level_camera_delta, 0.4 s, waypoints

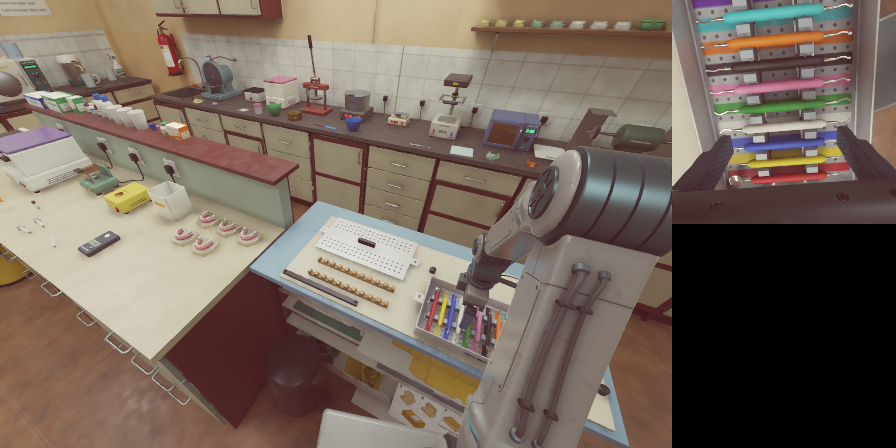R 363 642 404, 4 100 -2, -47 0 -88, 102. Base. Camera 724, 0 64 77, 100 0 0

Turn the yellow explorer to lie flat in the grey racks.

R447507528487500475508 B500500500
